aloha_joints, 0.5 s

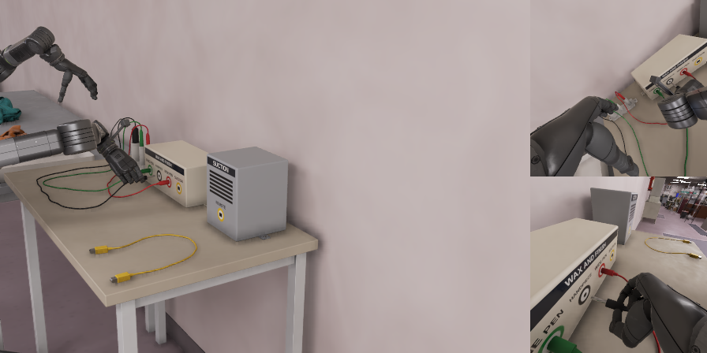R joints 106 18 -107 87 -118 103 -14, 600 -147 44, 51 0 -86, 1 -100 0, 3, tips 18 33 106, 18 58 108, 7 44 65, -10 43 58, -22 41 53. L joints 132 28 -83 94 90 -97 66, 472 75 308, 0 0 -100, -100 0 0, 96, tips 15 12 123, 21 -106 124, 4 -106 125, -13 -107 122, -28 -104 102. Torso joints 241. Base. Camera -139 -2013 702, 53 79 -31, 83 -55 2
[2.296, 0.480, -1.453, 1.635, 1.571, -1.686, 1.154, 1.00, 0.015, 0.012, 0.123, 0.021, -0.106, 0.124, 0.004, -0.106, 0.125, -0.013, -0.107, 0.122, -0.028, -0.104, 0.102, 1.852, 0.317, -1.863, 1.522, -2.058, 1.797, -0.248, 0.03, 0.018, 0.033, 0.106, 0.018, 0.058, 0.108, 0.007, 0.044, 0.065, -0.010, 0.043, 0.058, -0.022, 0.041, 0.053, 0.241, 0.000, 0.000, 0.000]

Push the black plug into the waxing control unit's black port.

[2.296, 0.480, -1.452, 1.635, 1.571, -1.686, 1.155, 1.00, 0.015, 0.012, 0.123, 0.021, -0.106, 0.124, 0.004, -0.106, 0.125, -0.013, -0.107, 0.122, -0.028, -0.104, 0.102, 1.845, 0.293, -1.860, 1.449, -2.045, 1.792, -0.282, 0.00, 0.017, 0.035, 0.105, 0.019, 0.053, 0.105, 0.007, 0.044, 0.065, -0.010, 0.043, 0.058, -0.021, 0.041, 0.053, 0.241, 0.000, 0.000, 0.000]
